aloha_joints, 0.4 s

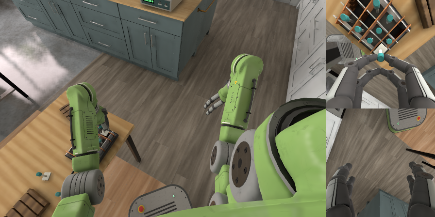R joints 36 -26 80 63 113 156 -2, 384 -414 973, 0 0 -100, 19 98 0, 126, tips 18 -74 147, 18 74 147, -18 74 147, -18 -74 147. L joints -8 0 41 69 124 142 -51, 516 141 894, 0 1 -100, 100 -6 0, 11, tips 18 13 146, 18 -14 146, -18 -6 143, -18 5 143. Torso joints 761. Base. Camera 99 -24 1594, 51 -17 -84, -32 -95 0
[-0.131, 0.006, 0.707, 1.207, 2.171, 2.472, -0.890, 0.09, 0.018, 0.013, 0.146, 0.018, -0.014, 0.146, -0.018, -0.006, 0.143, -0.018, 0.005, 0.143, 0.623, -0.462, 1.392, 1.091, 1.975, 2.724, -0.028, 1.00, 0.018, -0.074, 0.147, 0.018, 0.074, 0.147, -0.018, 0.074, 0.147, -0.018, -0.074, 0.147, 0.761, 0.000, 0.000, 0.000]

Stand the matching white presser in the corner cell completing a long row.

[-0.131, 0.019, 0.643, 1.219, 2.229, 2.395, -0.832, 0.00, 0.018, -0.004, 0.138, 0.018, 0.012, 0.133, -0.018, 0.011, 0.135, -0.018, -0.012, 0.134, 0.623, -0.462, 1.392, 1.091, 1.975, 2.724, -0.028, 1.00, 0.018, -0.074, 0.147, 0.018, 0.074, 0.147, -0.018, 0.074, 0.147, -0.018, -0.074, 0.147, 0.761, 0.000, 0.000, 0.000]
